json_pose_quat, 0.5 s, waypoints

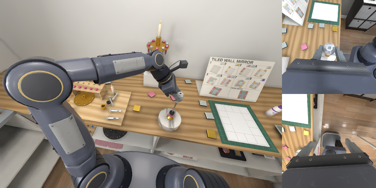R 117 -484 1192, 0 0 -100, -98 -21 0, 110. L 394 -127 1123, 0 -64 -77, -100 0 0, 42. Base. Head 8 49. Camera 48 10 1504, 65 9 -75, 14 -99 0
{"right": {"position": [0.117, -0.484, 1.192], "rotation": [0.001, 0.778, -0.628, -0.001], "gripper": 0.110}, "left": {"position": [0.394, -0.127, 1.123], "rotation": [0.241, 0.664, -0.665, 0.241], "gripper": 0.042}, "base": [0.000, 0.000, 0.000], "head": [0.141, 0.855]}

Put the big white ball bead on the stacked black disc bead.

{"right": {"position": [0.117, -0.485, 1.192], "rotation": [0.001, 0.778, -0.628, 0.000]}, "left": {"position": [0.394, -0.126, 1.110], "gripper": 0.037}}
